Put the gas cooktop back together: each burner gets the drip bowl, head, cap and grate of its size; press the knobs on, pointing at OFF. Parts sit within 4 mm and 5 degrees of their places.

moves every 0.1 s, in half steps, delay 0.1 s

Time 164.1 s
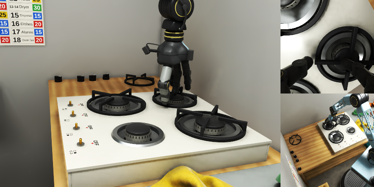C517 R525562464502600506544493589069t500453676i530612668m500545678r470607670e455406425

Ri500509492r500513490
Ri500508493r500510492
Ri500506495
R500498500
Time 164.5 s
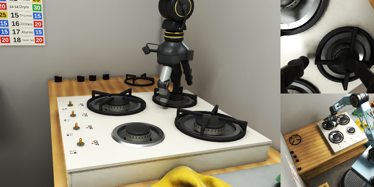C517 R525562464502600506544493589079t500448676i530622659m500550678r470622659e455406425

R500490500r500502499
R500480500
R498470499
R498466499
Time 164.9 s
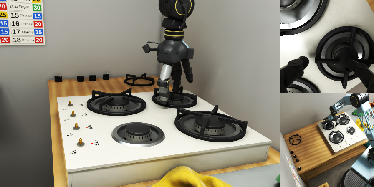C517 R525559464503600506544493589079t500448676i530624657m500550678r470624658e453404424

R500476500r500502498
hold
hold
hold
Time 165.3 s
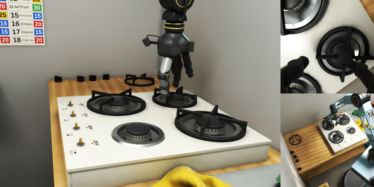C517 R525555464503600506544493589079t500448676i530624657m500550678r470623659e452402424

hold
hold
hold
R500502500
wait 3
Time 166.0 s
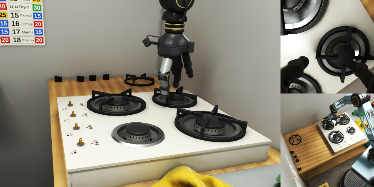C517 R525556464502600506544493589079t500448676i530624657m500550678r470623659e452402424

R493492523t500502500m500498500r500502498
R488486551t500505500m500495500
R480486584r500502498
R475492601t500505500m500495500
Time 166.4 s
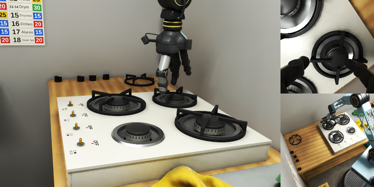C517 R523554473502600506544493589073t500451676i530624657m500547678r470622659e450402428

R472498611498498499500m500495500r500502498
R472502613t500512498i500495504m500481497r500499500
R472506613500498500500t500502500i500500499m500499500r500503497
R474506613i500501499
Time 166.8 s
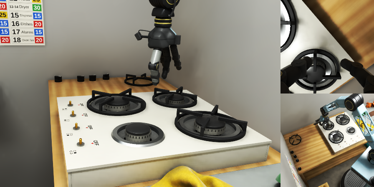C517 R517554496502600505543494590053t500458675i530621659m500535677r470619662e447407441

R472508611500498500500r500505496
R472508611r500505496
R472510611500498500500r500504496
R474510611r500502498
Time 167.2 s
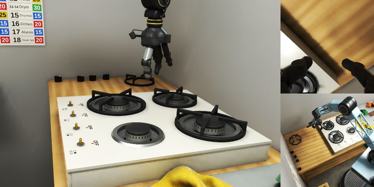C517 R512556519502600505542495590064t500455676i530624657m500543678r470623658e444414454

R472512611500498500500r500502498
R472514611r500504496e481550565
R472514611500498500500
R472516611
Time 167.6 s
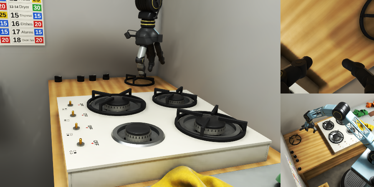C517 R506558542502600504541496591064t500455676i530624657m500543678r470622659e441424467

R475518609
R475522609
R473526609500498500500
R474528605
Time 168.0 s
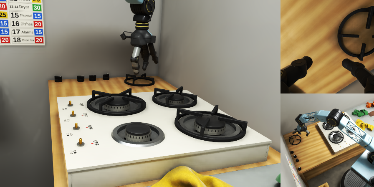C517 R500563564501600503541497591064t500455676i530624657m500543678r470622659e438439479

R479530588
R485528566
R492518535
hold
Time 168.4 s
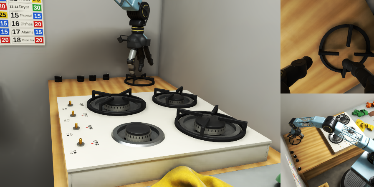C517 R497568579501600503540497591064t500455676i530624657m500543678r470622659e437454487

hold
R501498498
R500504500
R500518500
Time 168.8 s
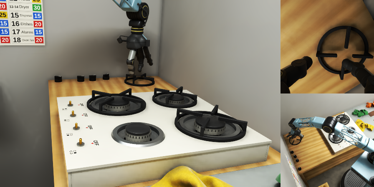C517 R497568579502600504540496591064t500455676i530624657m500543678r470622659e437453487

R501536498502500501500
R501544498
R501540498t500502500m500498500r500502498
R500524500t500505500m500495500
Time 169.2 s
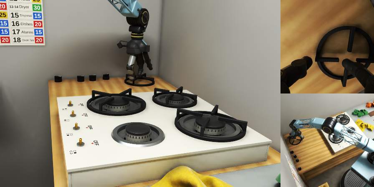C517 R497576578501600504540496591064t500456676i530624657m500543678r470622659e438457488

R500512500t500508500m500492500
Rt500511500m500490500r500503497
Rt500503499m500496499r500503497
Rt500512497i500495504m500481495r500501499
Rt500523493i500493506m500465487r500497502
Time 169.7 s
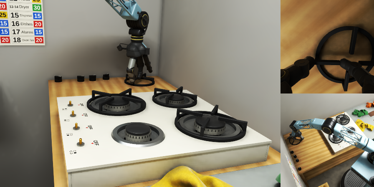C517 R497578578501600504540496591053t500461676i530624657m500537678r470621661e438458488

Rt500528491i500492506m500458483r500494505
Ri500492506m500459484r500494505
Rt500529490i500492506m500457483r500495503
Rt500529491i500492505r500496503
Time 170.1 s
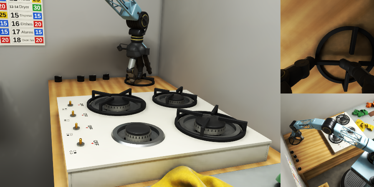C517 R497578579501600504540496591050t500462675i530615665m500535677r470613667e438459488

Ri500492505r500496503
Ri500492505r500495503
Ri500492505r500498501
Ri500492504
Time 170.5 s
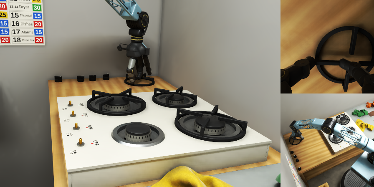C517 R497578579501600504540496591049t500462675i530605671m500535677r470606671e438458488

Ri500492504r500497501
R501496498
Ri500496502r500495503
Rr500494503
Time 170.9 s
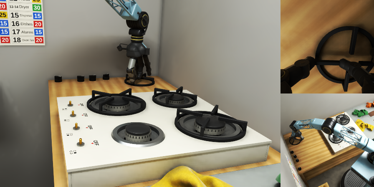C517 R497578578501600504540496591049t500462675i530596676m500535677r470603672e438458488

hold
hold
R501482498r500497501
R500462494r500497501
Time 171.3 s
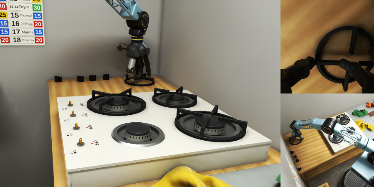C517 R497578578501600504540496591049t500463675i530595676m500535677r470598675e438458488

R498440470
R498428443
R498426412
R499438396
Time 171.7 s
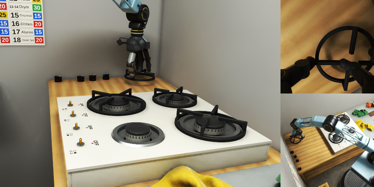C517 R497566571501600504540496591050t500463675i530595676m500536678r470595676e437440481

R498454385500502500500
R496464382
R497468380
R497472380
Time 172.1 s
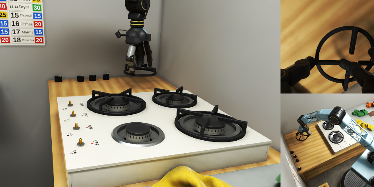C517 R496558548502600505541495591049t500463675i530595676m500536678r470595676e436420467

R497476380
R497478379500502500500
R497480379
R497482379
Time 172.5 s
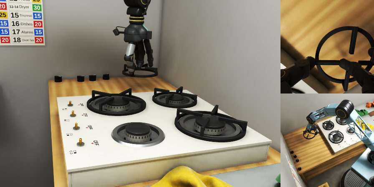C517 R496553523502600505542495591049t500463675i530595676m500536678r470595676e435406453

R497486380
R497488380
R497488379498502499500
R497488379
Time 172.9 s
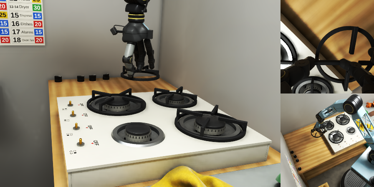C517 R495551498502600505542495591049t500463675i530595676m500536678r470595676e434396440

R495490378
R497492379
R497492379500502500500
R497492379
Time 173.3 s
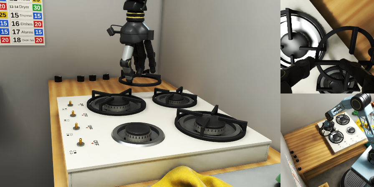C517 R495549473502600504543495590049t500463675i530595676m500536678r470595676e433390426

R495494378
R497494379
R497496379e493480444
R497496379500502500500
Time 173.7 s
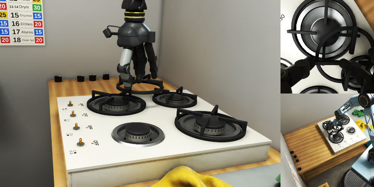C517 R495548449502600504543495590049t500463675i530595676m500536678r470595676e432385413

R495498378
R497498379
R497500379
R497500379
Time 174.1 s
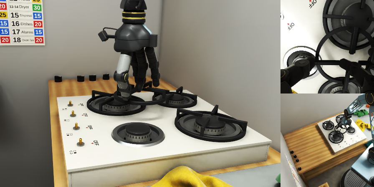C517 R494548423502600504544495590049t500463675i530595676m500536678r470595676e431382401

R497502379
R498506385500502500500
R497518410
R498526441
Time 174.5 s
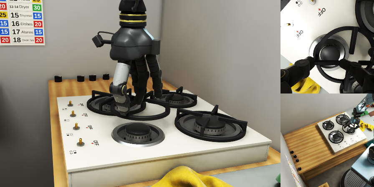C517 R494550399502600504544495589049t500463675i530595676m500536678r470595676e433382390

R499520473
hold
hold
hold
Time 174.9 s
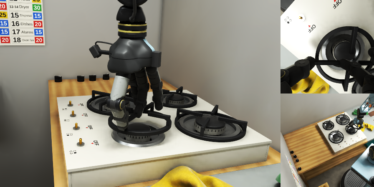C517 R493554394502600504545496589049t500463675i530595676m500536678r470595676e435383388

hold
hold
hold
R500498500502500499500
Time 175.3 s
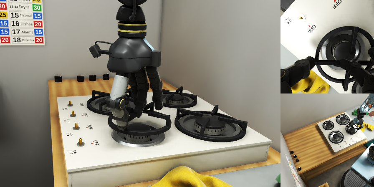C517 R493554394502600504545496589049t500463675i530595676m500536678r470595676e435383388

hold
R500498500
hold
hold
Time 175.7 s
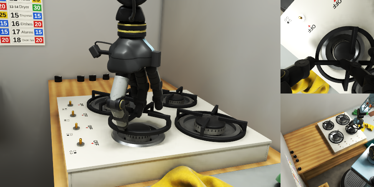C517 R494554394502600504545495589049t500463675i530595676m500536678r470595676e435383388

R498512501504500499500
R495526503507500498500
R496532501
R498528499504500499500
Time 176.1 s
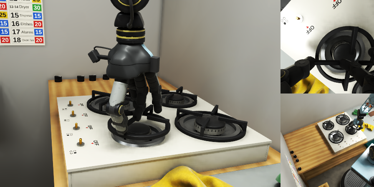C517 R493558394502600507545493589049t500463675i530595676m500536678r470595676e439386386

R499522502
R500518500500500500500t500522494m500466488
R500510500t500507499m500488498
Rt500499500m500500501
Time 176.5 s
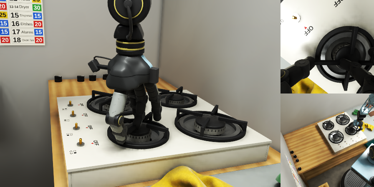C517 R493562395502600506544493589050t500463675i530595676m500536678r470595676e443388386

Rm500501500
Rt500499500
Rm500500499
Rt500497500m500502500
Rt500493500i500510495m500506500r500510495
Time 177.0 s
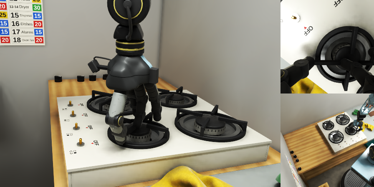C517 R493562395502600507545493589056t500460675i530595676m500539678r470595676e442388385

Rt500489500i500517491m500509500r500517491
Rt500489500i500517490m500510500r500517490
Ri500516489r500516489
Ri500514490r500513490
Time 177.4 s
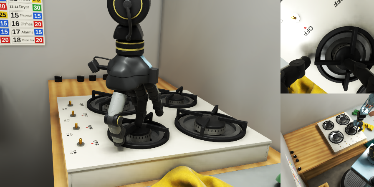C517 R493562395502600507545493589076t500449676i530614666m500549678r470614665e442388385

Ri500510492r500510492
Ri500506495
R500498500
R500490500
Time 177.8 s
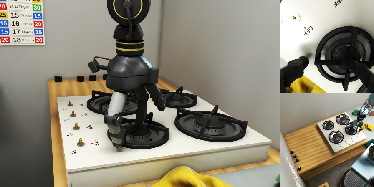C517 R493562395502600507545493589079t500448675i530624657m500550678r470623658e442388385

R500480500r500501499
R500468500
R500466500
R500476500
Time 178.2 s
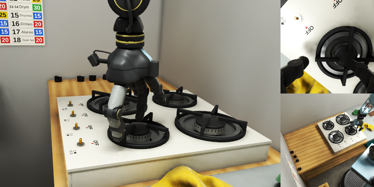C517 R493557395503600507544493589079t500448675i530625657m500550678r470624657e438385385

hold
hold
hold
hold
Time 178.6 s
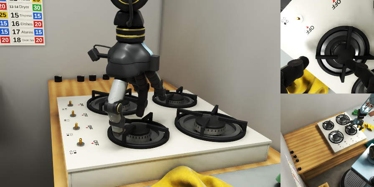C517 R493556395502600507545493589079t500448675i530625657m500550678r470624657e437384385

R492486521502502501500t500502500m500498500
R483472545502506501500t500506500m500495500
R472470575504510501500t500509500m500491500
R466478596506512500500t500511500m500490500
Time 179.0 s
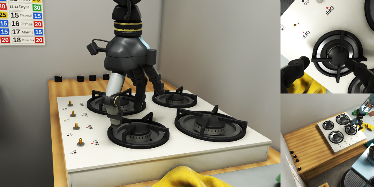C517 R490551403502600508548492587070t500452676i530625657m500546678r470624657e432381389

R465488607506514500500t500512500m500489500
R462492610508516502500t500503500m500495499
R460496611508518502500t500511498i500496504m500482496r500495504
R462498610510520501500t500502500i500500499m500498500r500501500
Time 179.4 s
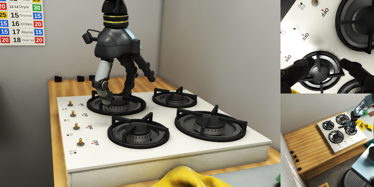C517 R482550425503599512558488581048t500462675i530624658m500533677r470623658e427379398

R463498608510520501500i500501499m500499500r500501499
R463500608512520503500t500511498i500498502m500486497r500498502
R462502610512522503500t500501501i500501499m500501501r500501499
R462504610512524503500
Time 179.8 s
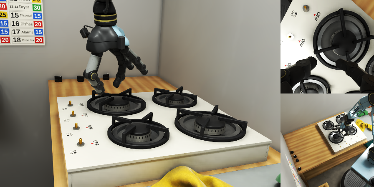C517 R474550448504598518569484570032t500469675i530623658m500524676r470623659e425379406

R462504610512524503500i500502498
R462504610513524504500i500505496
R463506608513524506500t500499500
R461506607513524506500i500502498
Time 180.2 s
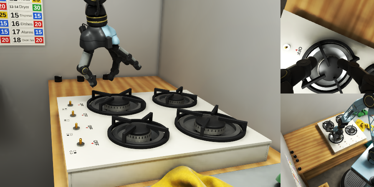C517 R467551470505597525581481555044t500465676i530624657m500532678r470625657e424381415

R462508610513524506500
R462508610513524506500
R463510608513524506500
R463510608513524506500
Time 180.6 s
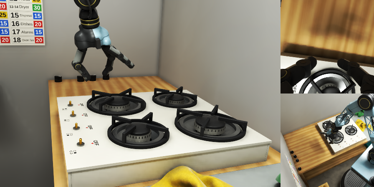C517 R459553493506595532590481539044t500465676i530624657m500532678r470625657e424384425

R463510608512522508500
R463510608512522508500
R464510610512522508500
R462512610513522506500
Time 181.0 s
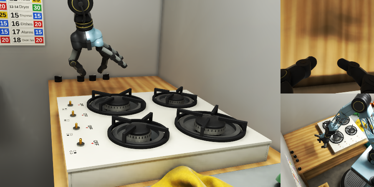C517 R451555515507592538596484522044t500465676i530624657m500532678r470625657e425389437

R463514608512520508500
R463514608512520508500
R465514608512518508500
R462516610510516507500
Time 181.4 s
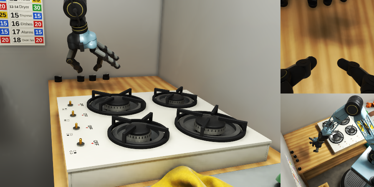C517 R443558537508590544599488507044t500465676i530624657m500532678r470625657e425396449

R463518608510516507500
R462518610509516505500
R463520608509514505500
R463522606507510504500
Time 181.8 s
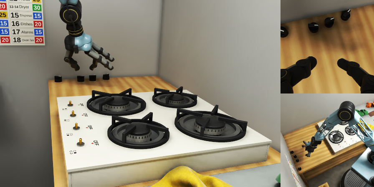C517 R435562560508587548600493495044t500465676i530624657m500532678r470625657e420404463

R470522591505506504500
R474520578
R478518569502502499500
R479520565e436534555
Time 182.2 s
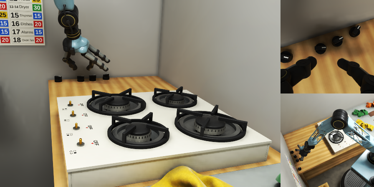C517 R429567577508587549600495492044t500465676i530624657m500532678r470625657e408412477

R480520561e435536552
R485514537e457524533
R496504515e488510511
R502498501e506500500
